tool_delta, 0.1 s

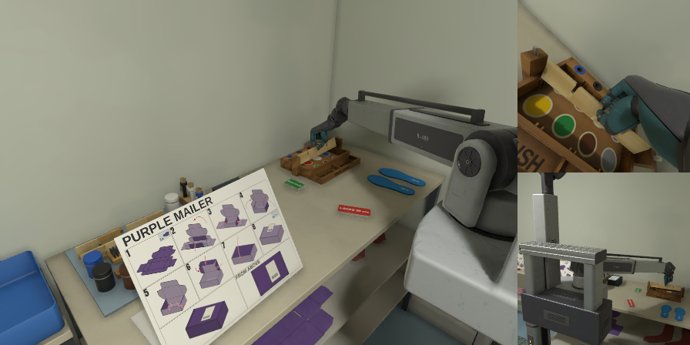R 253 595 1377, 0 100 0, -75 0 66, 0, tips 17 45 118, 22 59 121, 4 58 120, -9 31 78, -18 32 70. Base. Camera 675, -1 46 89, 100 2 0

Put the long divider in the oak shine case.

R499500504500502500500t502515492i499492497m500493497r500500499l501501500 B500500500
